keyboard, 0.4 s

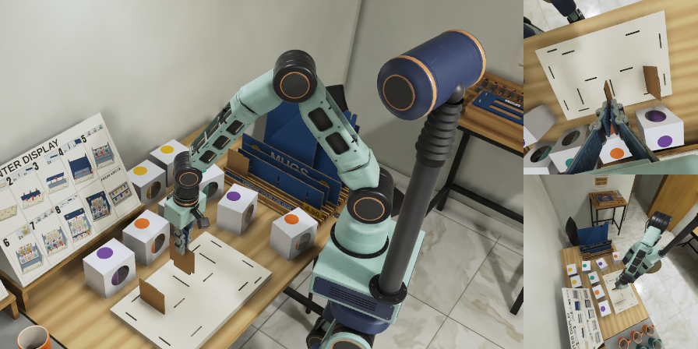R -105 1260 1186, -5 100 5, -60 1 -80, 3. Base. Camera 1388, 6 64 77, 100 -9 0

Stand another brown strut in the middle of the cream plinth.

> a2 f26 s5 x3
